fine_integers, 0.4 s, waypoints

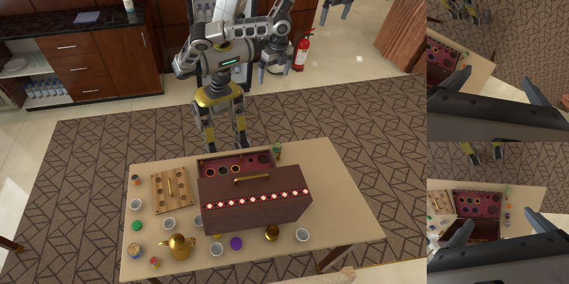R 401 50 500, 0 0 -100, 0 100 0, 110. L 287 418 597, 0 0 -100, 0 100 0, 110. Base. Camera 1068 -498 1105, -59 24 -77, 42 91 -5
40052,5024,50043,-14,-31411,-24,11000,28659,41832,59705,-3,-31397,-3,11000,0,0,0

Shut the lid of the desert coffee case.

40036,5019,50046,-11,-31413,-7,11000,28643,41821,59709,-1,-31416,1,11000,1442,-88,-1897
